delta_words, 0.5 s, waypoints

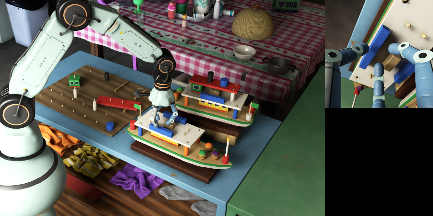R 18 951 1271, -2 100 -3, 54 3 84, 37, tips 0 -27 147, 23 14 147, -22 13 147. Base. Camera 1124, 1 57 82, 100 -3 0

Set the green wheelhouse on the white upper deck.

R left 119 up 27 away 145 tipaway 1 open 31t500485500i513507500m486508500 B500500500
